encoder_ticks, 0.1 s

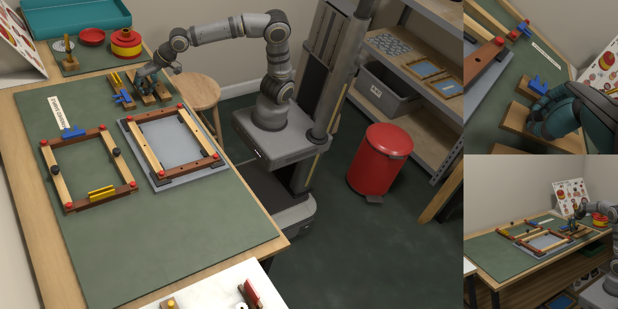R joints -12 8 -35 102 10 35 -9, 510 -151 51, 0 0 -100, 95 -32 0, 15, tips 13 25 104, 20 53 105, 4 54 105. Torso joints 328. Base. Camera 960 970 985, -43 -56 -71, -86 50 13
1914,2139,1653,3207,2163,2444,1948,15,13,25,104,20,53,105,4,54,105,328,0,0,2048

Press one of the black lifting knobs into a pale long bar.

1911,2133,1652,3197,2154,2459,1956,0,15,48,95,18,42,101,4,41,100,328,0,0,2048
